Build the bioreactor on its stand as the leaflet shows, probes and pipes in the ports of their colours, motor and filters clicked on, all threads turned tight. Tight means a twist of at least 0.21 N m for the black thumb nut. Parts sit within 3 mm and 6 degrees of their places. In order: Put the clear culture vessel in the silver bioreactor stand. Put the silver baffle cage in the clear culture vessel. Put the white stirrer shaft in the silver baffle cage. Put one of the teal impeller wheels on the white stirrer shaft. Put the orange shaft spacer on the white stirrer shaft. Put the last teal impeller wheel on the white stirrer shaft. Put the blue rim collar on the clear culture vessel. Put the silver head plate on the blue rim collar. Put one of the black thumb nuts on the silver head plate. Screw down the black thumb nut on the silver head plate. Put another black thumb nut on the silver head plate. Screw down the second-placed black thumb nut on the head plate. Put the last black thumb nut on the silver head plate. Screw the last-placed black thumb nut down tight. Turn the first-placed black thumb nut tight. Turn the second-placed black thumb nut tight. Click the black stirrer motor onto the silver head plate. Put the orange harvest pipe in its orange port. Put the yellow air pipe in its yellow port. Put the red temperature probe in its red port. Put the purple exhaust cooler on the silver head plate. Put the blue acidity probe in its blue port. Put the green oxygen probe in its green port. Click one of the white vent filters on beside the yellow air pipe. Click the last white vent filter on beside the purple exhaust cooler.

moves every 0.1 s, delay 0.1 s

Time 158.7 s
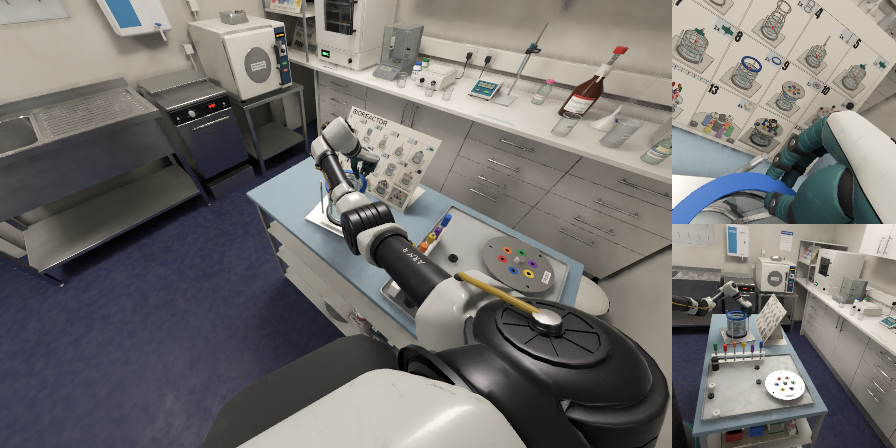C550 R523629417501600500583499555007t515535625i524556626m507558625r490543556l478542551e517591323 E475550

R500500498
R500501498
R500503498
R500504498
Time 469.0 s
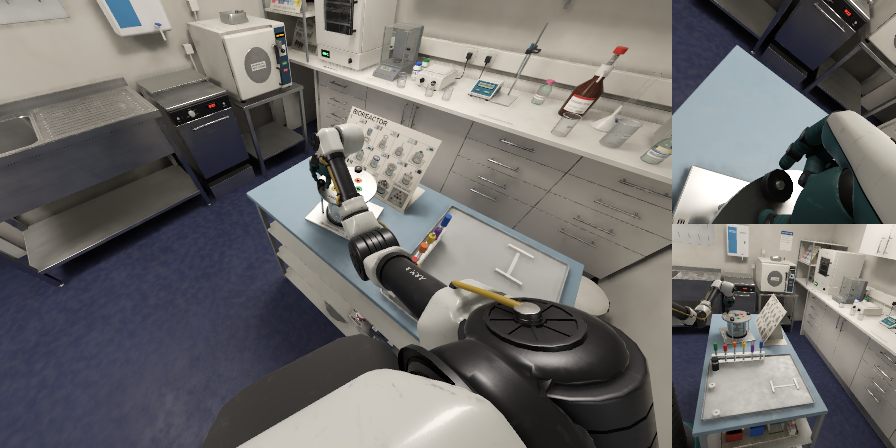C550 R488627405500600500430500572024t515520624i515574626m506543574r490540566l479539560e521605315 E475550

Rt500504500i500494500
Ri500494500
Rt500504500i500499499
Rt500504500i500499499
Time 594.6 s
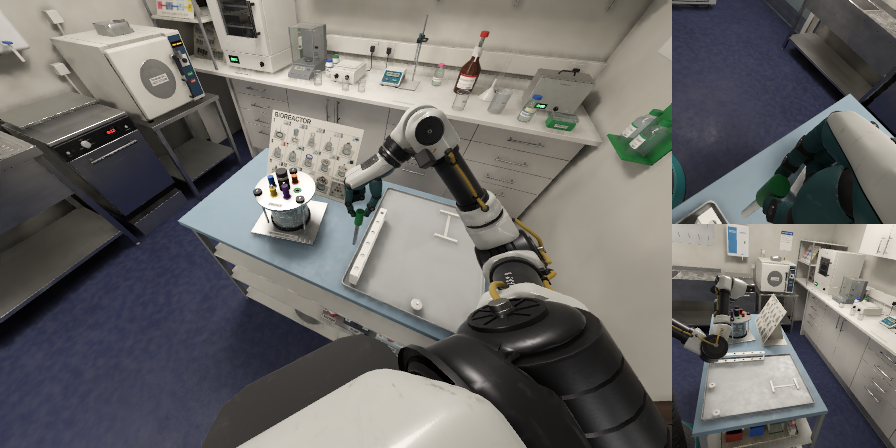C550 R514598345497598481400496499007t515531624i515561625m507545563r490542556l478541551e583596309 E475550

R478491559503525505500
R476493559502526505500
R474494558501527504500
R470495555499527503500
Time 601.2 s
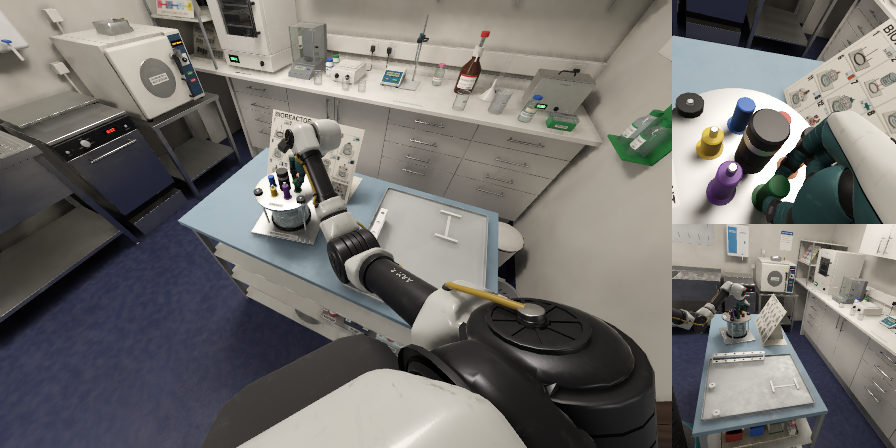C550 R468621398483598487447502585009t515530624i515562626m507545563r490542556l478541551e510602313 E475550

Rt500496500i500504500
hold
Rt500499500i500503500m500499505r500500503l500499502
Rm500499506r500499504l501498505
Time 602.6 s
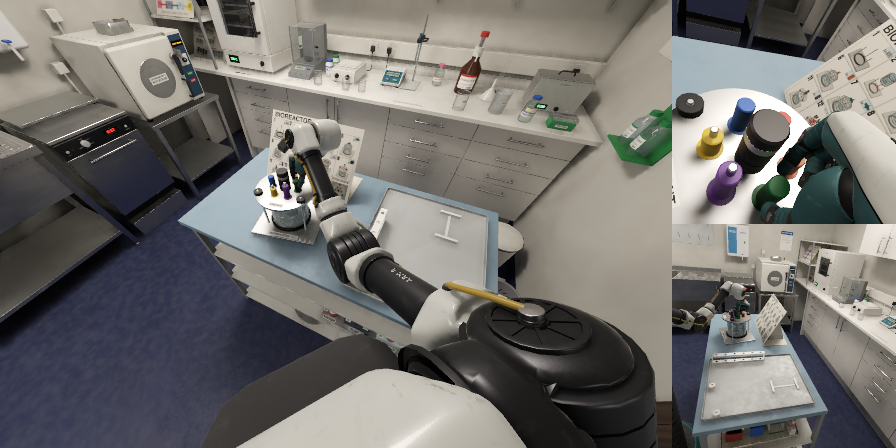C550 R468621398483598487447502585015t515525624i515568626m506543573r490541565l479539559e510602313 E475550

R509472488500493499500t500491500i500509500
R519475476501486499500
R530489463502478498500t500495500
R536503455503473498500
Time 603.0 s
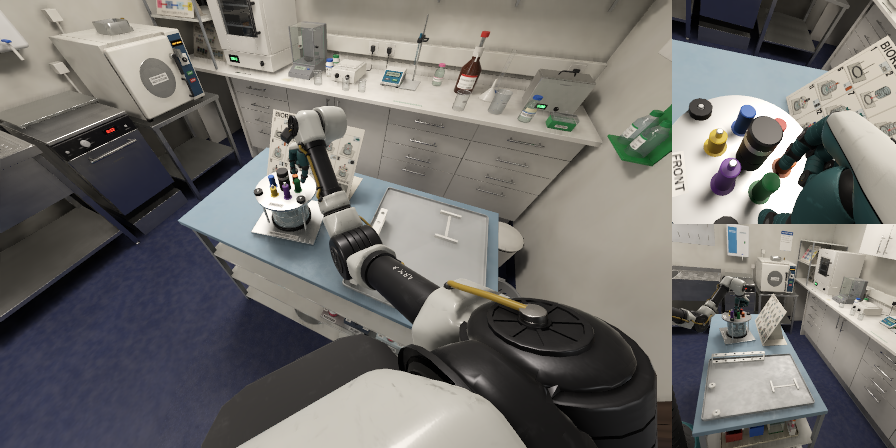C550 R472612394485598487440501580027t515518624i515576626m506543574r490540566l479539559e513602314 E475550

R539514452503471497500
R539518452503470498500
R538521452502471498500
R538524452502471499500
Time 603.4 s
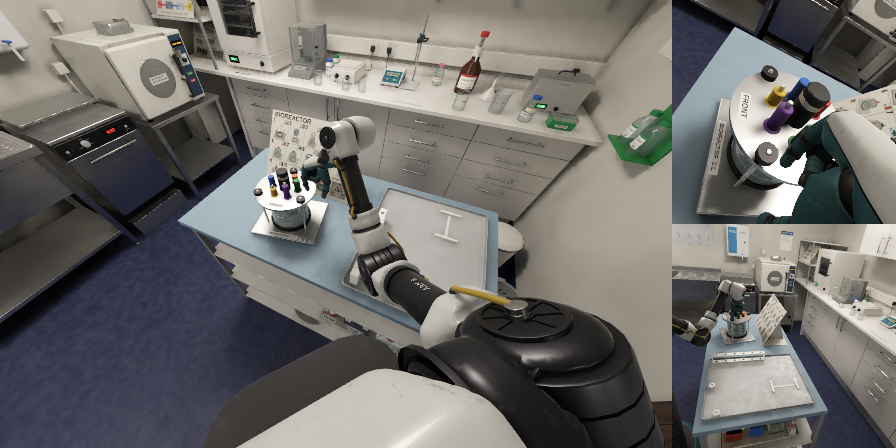C550 R487615377493599488415500552029t515516624i515577626m506544574r490540566l479539559e529613309 E475550

R537526452503471499500
R538528453503471499500
R537529454503472500500
R536530454503473501500
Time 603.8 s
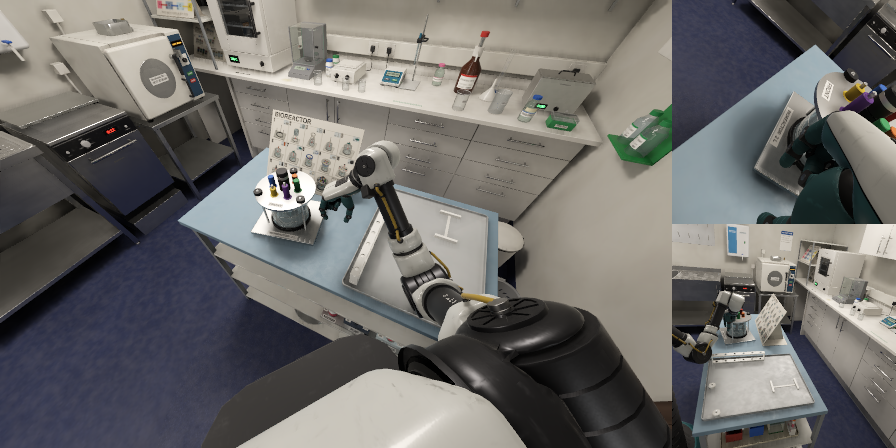C550 R502626359500600492401501515029t515516624i515577626m506544574r490540566l479539559e554619300 E475550

R534529457502475501500
R532528459502476501500
R528525464502479501500
R525522468502481501500
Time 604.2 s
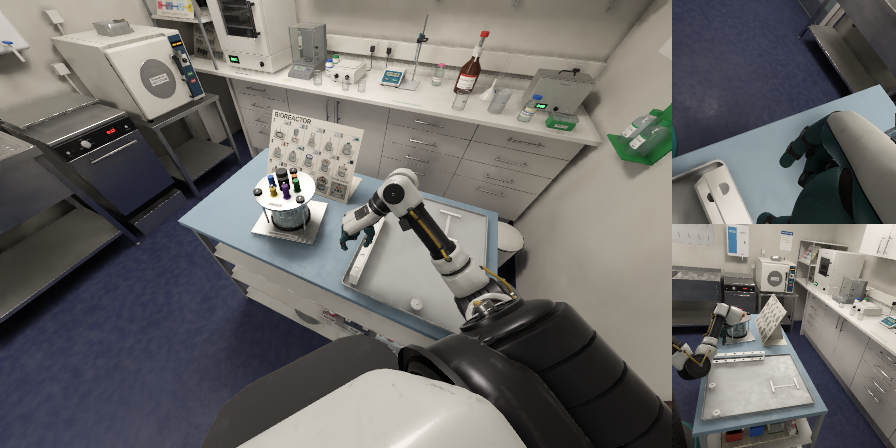C550 R517638342501600496402500480029t515516624i515577626m506544574r490540566l479539559e580615289 E475550

R521518474501484501500
R517515478501487501500
R512511484501490501500
R509508487500492501500
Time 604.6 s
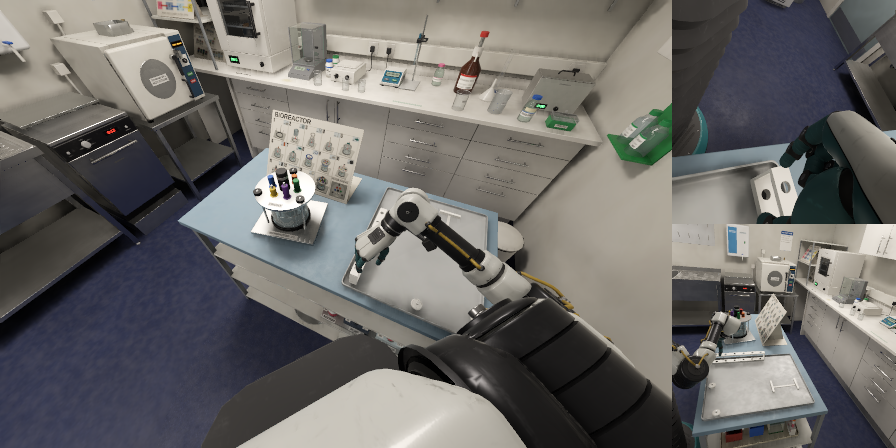C550 R526646331500600499409500458029t515516624i515577626m506544574r490540566l479539559e594607283 E475550

R505504493
hold
hold
hold
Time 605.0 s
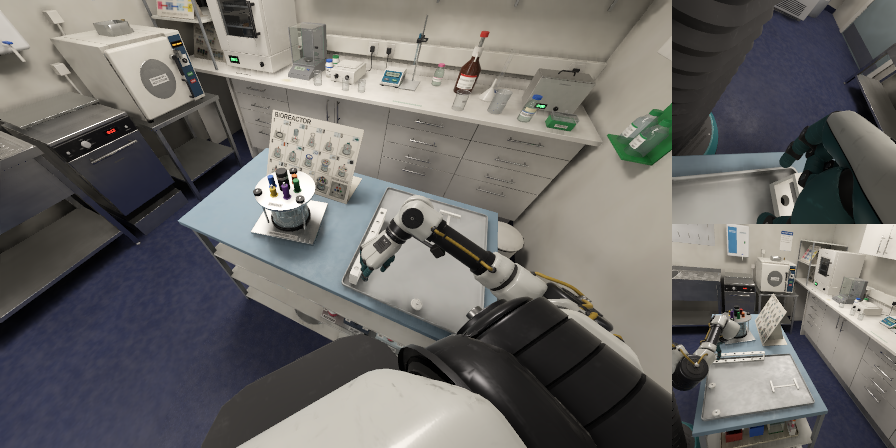C550 R529649328499600499413499451029t515516624i515577626m506544574r490540566l479539559e598603282 E475550

hold
R498499500
R498499501
R498499502
hold
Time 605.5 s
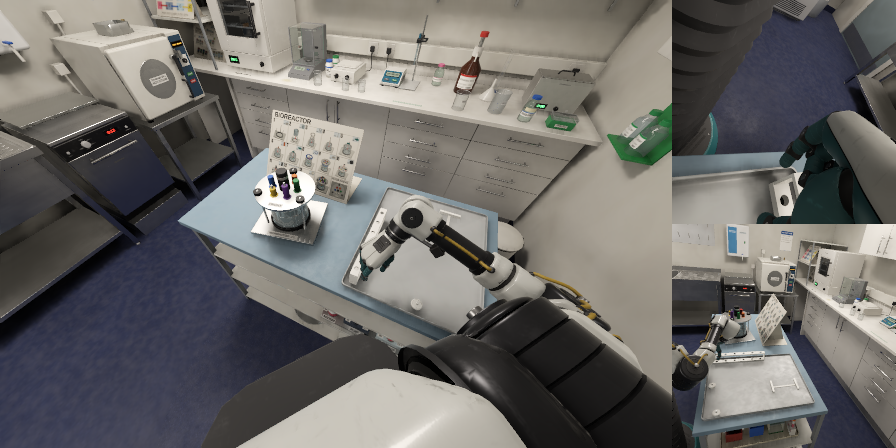C550 R528649328499600499412499452029t515516624i515577626m506544574r490540566l479539559e598604282 E475550

hold
hold
B500500496
B500500484
R499499499 B500500467
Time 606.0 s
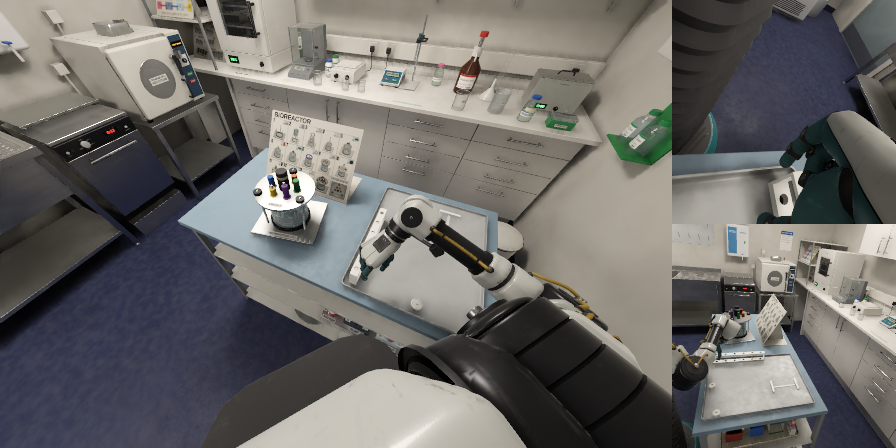C550 R528649328499600499412499452029t515516624i515577626m506544574r490540566l479539559e597604282 E475550

B500500452
B500500441
B500500435
B500500433
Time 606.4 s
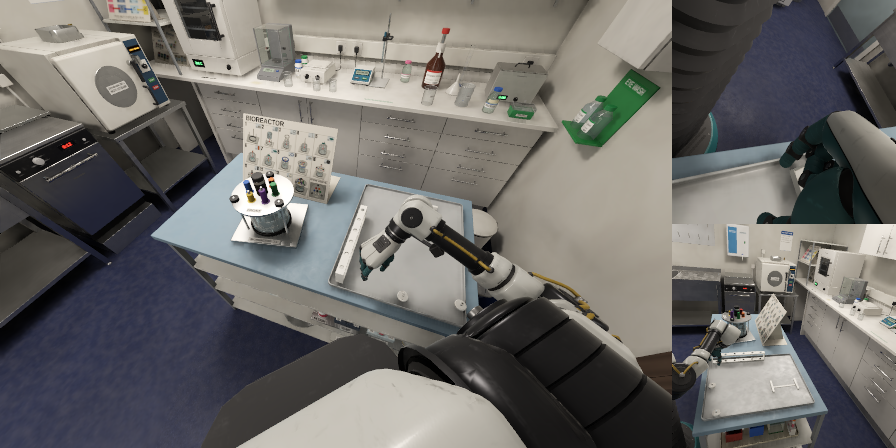C550 R528649328499600499412499452029t515516624i515577626m506544574r490540566l479539559e597604281 E475550

B500500438
B500500447
B500500460
B500500477
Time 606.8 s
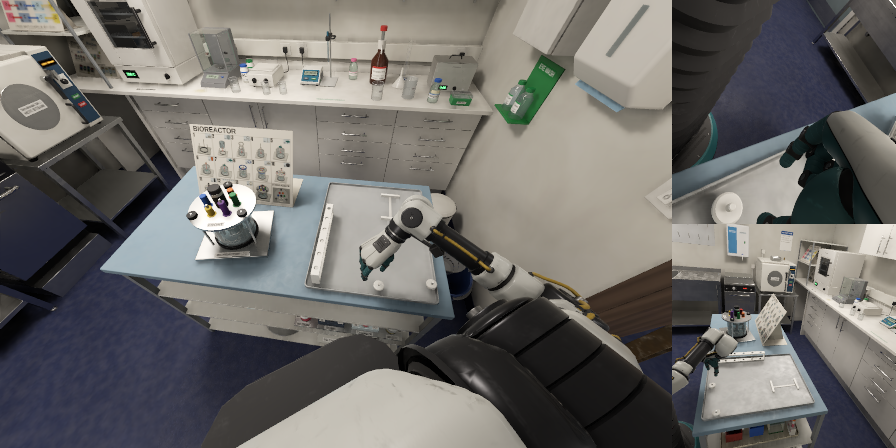C550 R528649328499600499412499452029t515516624i515577626m506544574r490540566l479539559e597604282 E475550

hold
hold
hold
hold
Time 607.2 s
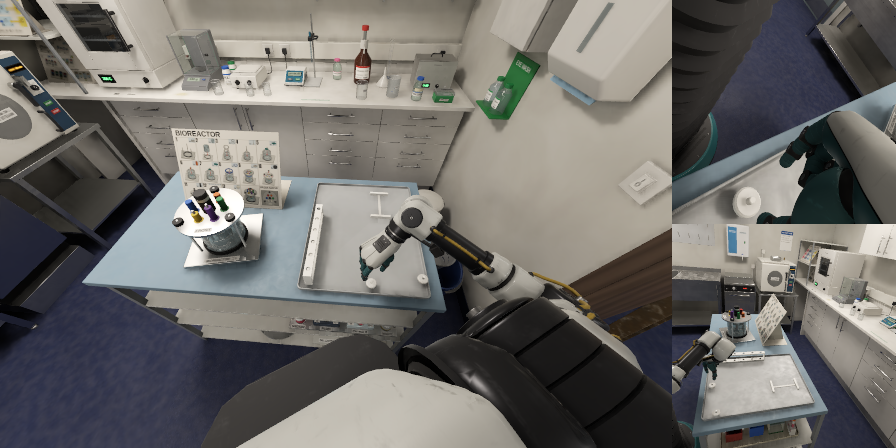C550 R528649328499600499413499452029t515516624i515577626m506544574r490540566l479539559e597604282 E475550

hold
R499505500500497500500
R499510500501494500500
R498512501501493500500
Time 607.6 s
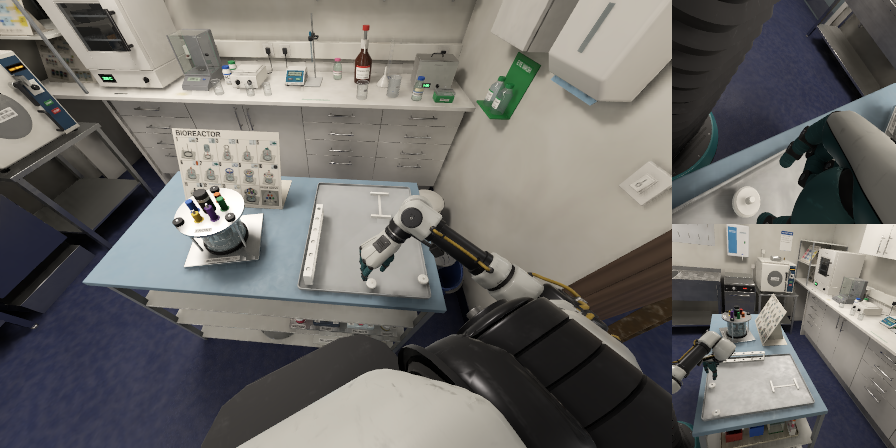C550 R528650328500600499413499450029t515516624i515577626m506544574r490540566l479539559e596605281 E475550

R498509501501494499500
R498505500
hold
hold
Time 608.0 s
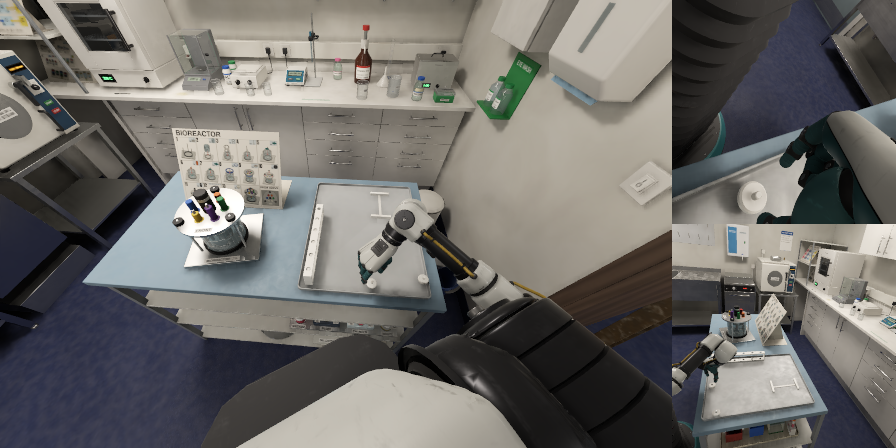C550 R528654328500600500417500444029t515516624i515577626m506544574r490540566l479539559e590612280 E475550

hold
hold
R500504500
R501509500
R501513500499500500500
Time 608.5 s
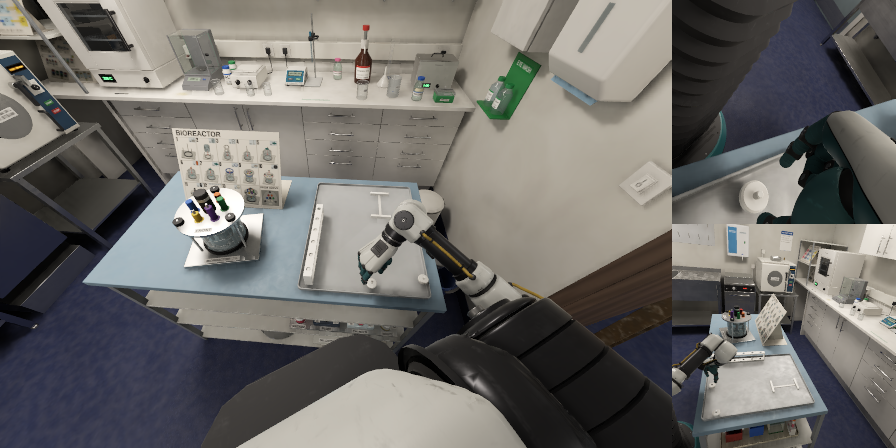C550 R528655328500600500417500444029t515516624i515577626m506544574r490540566l479539559e590612280 E475550

R500514500
R499514500
R499513499
R499510499
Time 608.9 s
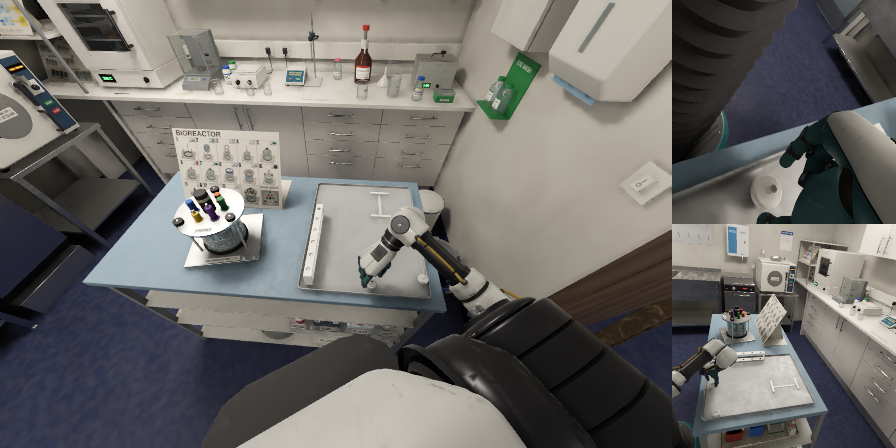C550 R529661329500600499417499444029t515516624i515577626m506544574r490540566l479539559e587616278 E475550

R499508500
R499506500
R499504500
R499502500
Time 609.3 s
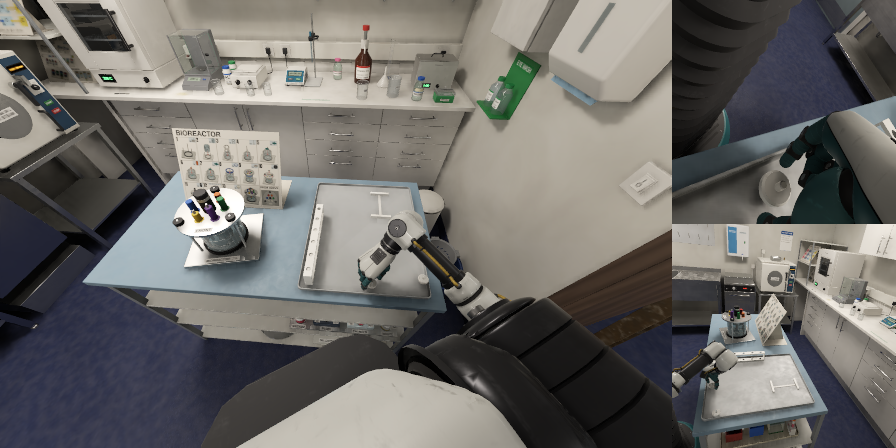C550 R529665329500600499417500444029t515516624i515577626m506544574r490540566l479539559e584618276 E475550

hold
hold
Rt500507500i500494500
hold
Rt500506500i500494500
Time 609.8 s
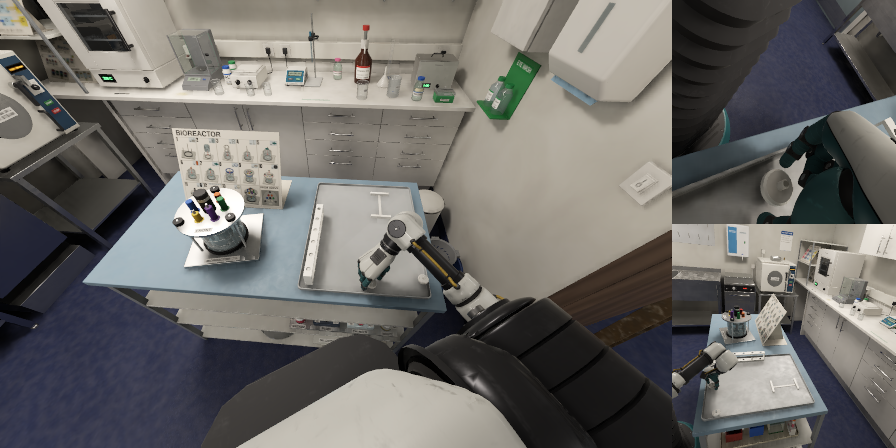C550 R529665329500600500417500444027t515518624i515576626m506544574r490540566l479539559e584618276 E475550

Rt500505500i500494500
Rt500504500i500494500
Rt500504500i500493500
Rt501507498i501491497
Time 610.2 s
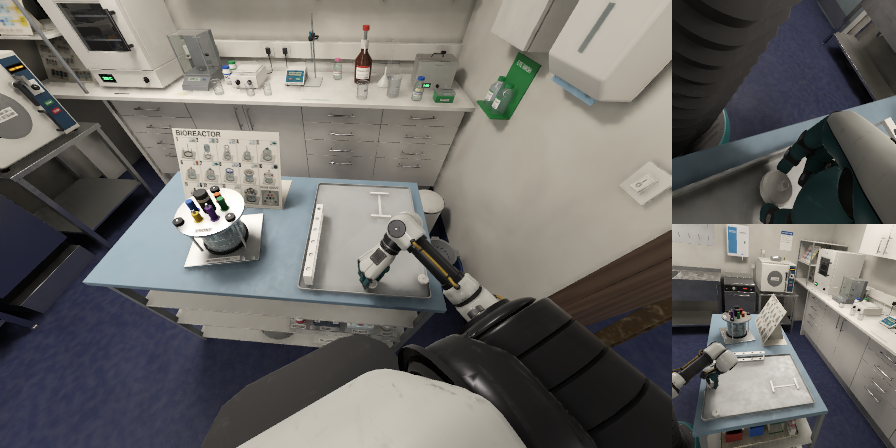C550 R529665329500600500417500444017t515524625i515569626m506544574r490540566l479539559e584618276 E475550

Rt502522493i503478492m500500497r500500498l500500498
Rt503535486i505467485r500500497
Rt504537484i506466484m500500497l501500497
Rt504537485i506465484m500500497r500500497
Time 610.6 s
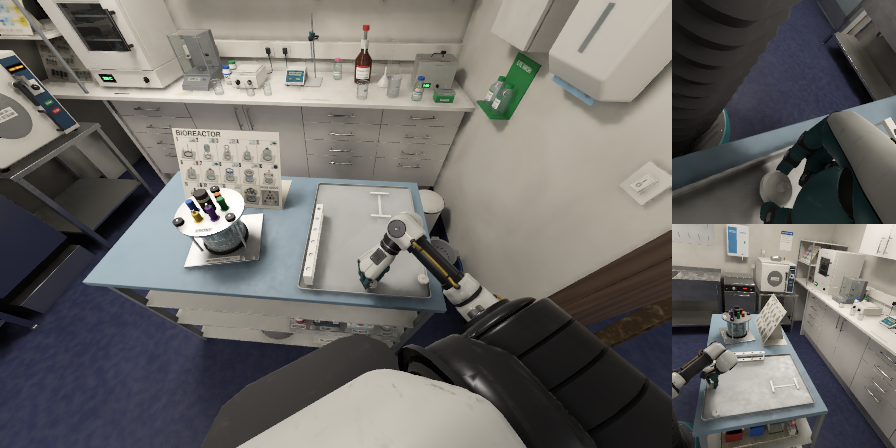C550 R529665329500600500417500444014t515526624i516566625m506544572r490540564l478539558e584618276 E475550

Rm500500497r500500497l501501498
Rm500500497r500500497l500500498
Ri507465484m500500497r500500497l500500498
hold
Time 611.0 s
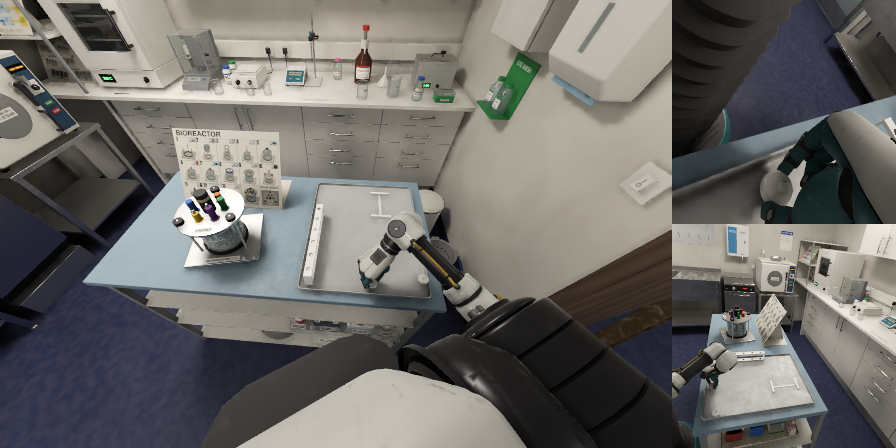C550 R529665329500600500417500444014t515526624i515566625m506544568r490540561l479540555e584618276 E475550

Rm500500497r500501497l500501498
R499493499
R499483499
R496473504500502500500m500501498r499501499l500501498
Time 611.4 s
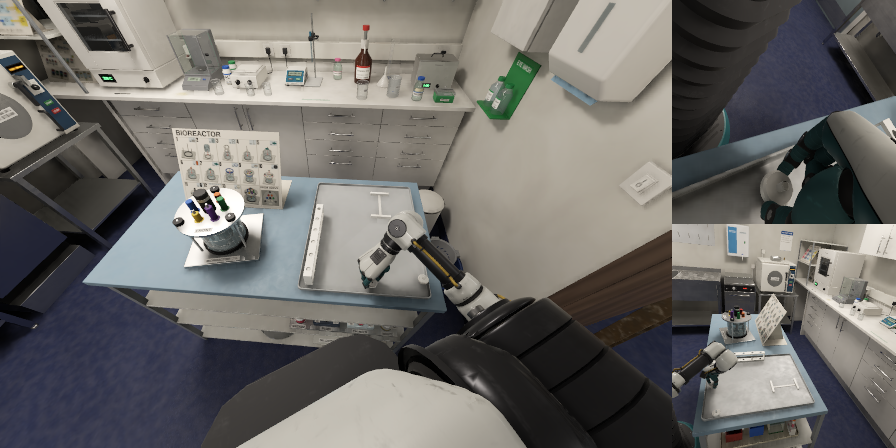C550 R529664328500600500417500444014t515526624i515566625m507544565r491541557l479541553e584618276 E475550

R491465511500507500500
R483462521500513500500
R475463531500518500500t503537485r500502499
R469465538500522500500
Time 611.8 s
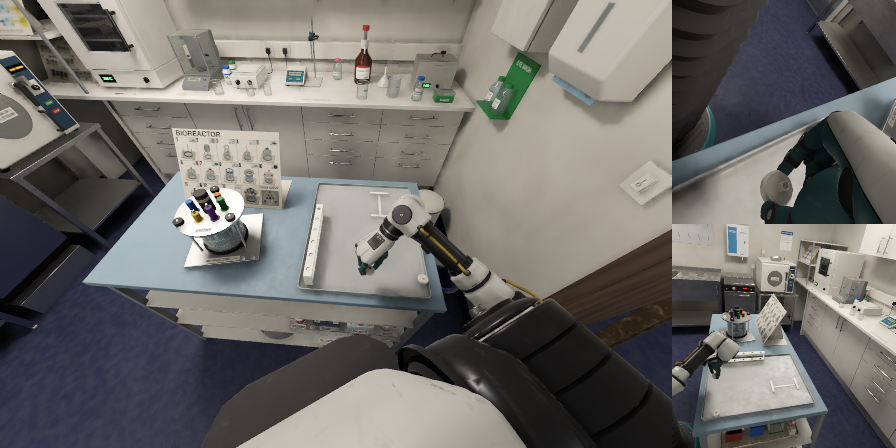C550 R525650334500600500411500454014t515526624i515566625m507545563r490542556l478541551e588613282 E475550

R468467541500524500500
R468468541500525500500
R468468541500525500500
R469469539500524500500
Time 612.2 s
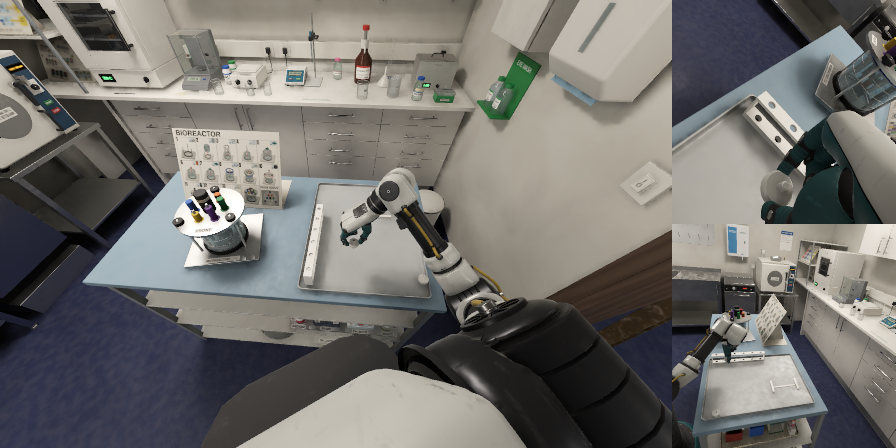C550 R512637351499600499401499486014t515526624i515566625m507545563r490543556l478541551e573618291 E475550

R471471536501522500500
R474474532501520499500
R476476529501518499500
R480480524501515499500
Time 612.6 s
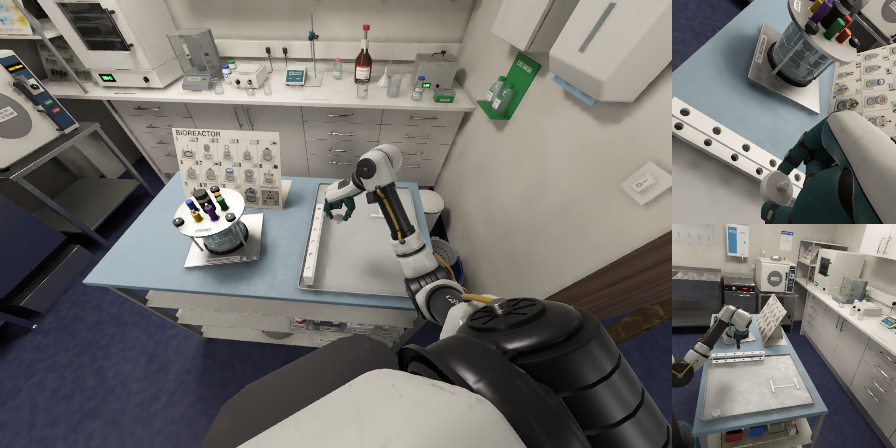C550 R501626365499600499401499517014t515526624i515566625m507545563r490543556l478541551e553619301 E475550

R483482520501513500500
R487486516501510500500
R490488512501508500500
R493492507501505499500
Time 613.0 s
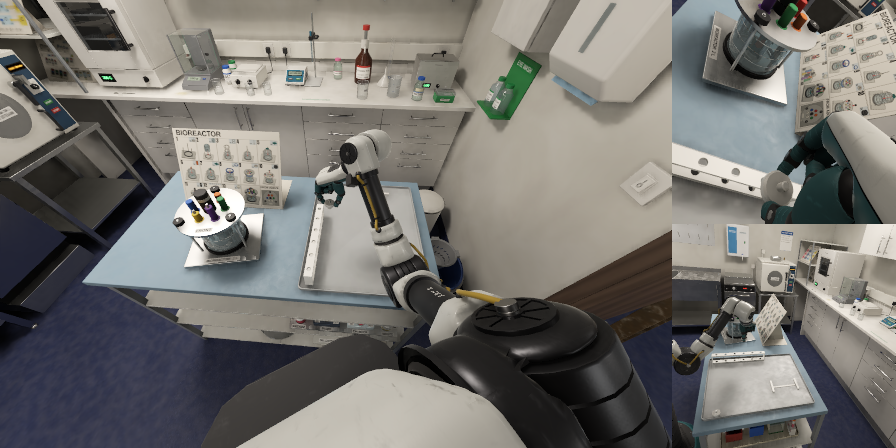C550 R495620374499600499406499533014t515526624i515566625m507545563r490543556l478541551e540617306 E475550

R496495503
hold
hold
hold
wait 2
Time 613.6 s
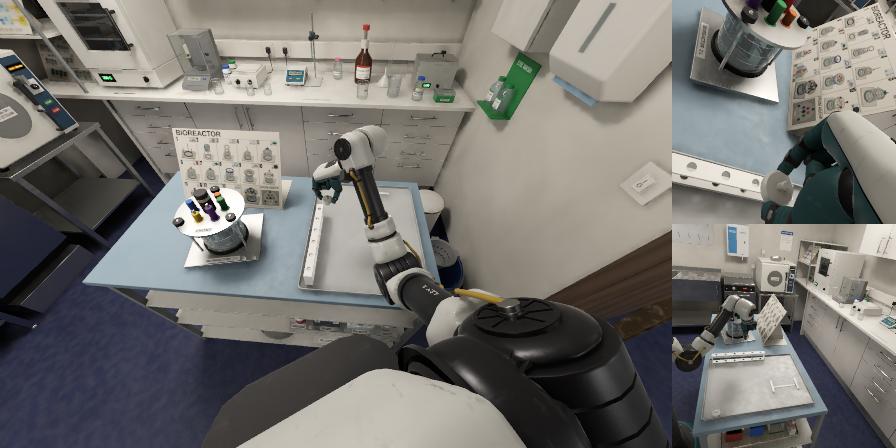C550 R494619375500600500407500536014t515526624i515566625m507545563r490543556l478541551e536616307 E475550

R500498497
hold
hold
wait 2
B500500507
